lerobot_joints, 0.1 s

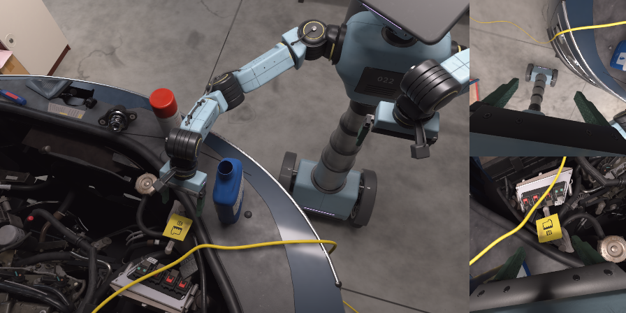R joints 78 45 -39 61 54 -95 8, 617 -473 1274, 43 -5 -90, -11 -99 0, 92. L joints 146 -5 -126 55 -24 99 -134, 422 -14 1474, 0 0 -100, 0 -100 0, 110. Torso joints 455. Camera 863 -207 2163, -43 -17 -89, -28 96 -5
{"right_j1.pos": 77.7, "right_j2.pos": 44.9, "right_j3.pos": -39.4, "right_j4.pos": 61.0, "right_j5.pos": 54.3, "right_j6.pos": -94.7, "right_j7.pos": 8.3, "right_grip.pos": 84, "left_j1.pos": 146.1, "left_j2.pos": -5.1, "left_j3.pos": -125.9, "left_j4.pos": 55.2, "left_j5.pos": -24.4, "left_j6.pos": 98.8, "left_j7.pos": -133.7, "left_grip.pos": 100, "t1.pos": 455.3}

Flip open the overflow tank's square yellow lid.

{"right_j1.pos": 76.1, "right_j2.pos": 44.0, "right_j3.pos": -39.6, "right_j4.pos": 58.6, "right_j5.pos": 53.6, "right_j6.pos": -91.7, "right_j7.pos": 7.4, "right_grip.pos": 84, "left_j1.pos": 146.1, "left_j2.pos": -5.1, "left_j3.pos": -125.9, "left_j4.pos": 55.2, "left_j5.pos": -24.4, "left_j6.pos": 98.8, "left_j7.pos": -133.7, "left_grip.pos": 100, "t1.pos": 455.3}
